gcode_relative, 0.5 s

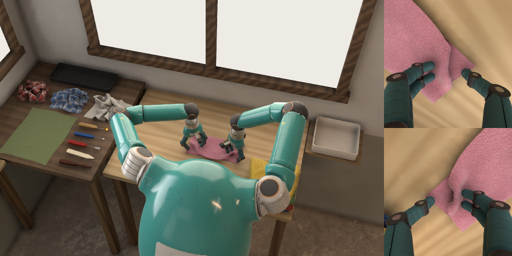R 470 -22 784, 4 5 -100, 65 75 6, 47, tips 0 -33 146, 12 32 147, -12 31 146. L 472 168 785, 4 -3 -100, -65 76 -5, 47, tips 0 33 145, 12 -31 147, -12 -31 147. Base. Camera -783 -255 2407, 63 21 -75, 30 -95 -2

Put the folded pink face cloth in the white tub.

T1 G91 G1 X-0.5 Y-0.9 Z24.1 A-0.1 B0.4 C0.0 S52.7
T2 G91 G1 X-0.8 Y0.1 Z24.6 A0.0 B0.0 C0.0 S52.8
T2 M100 (middle) 0.0 -0.9 0.0
